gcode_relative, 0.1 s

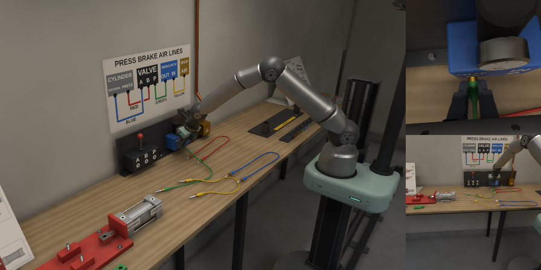R 277 -644 907, 0 -48 -87, -100 -1 0, 12. Camera 1303 294 1598, -71 -56 -42, -62 78 2

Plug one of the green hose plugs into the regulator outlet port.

G91 G1 X-0.1 Y-0.1 Z0.0 A0.0 B0.0 C0.0 S25.5
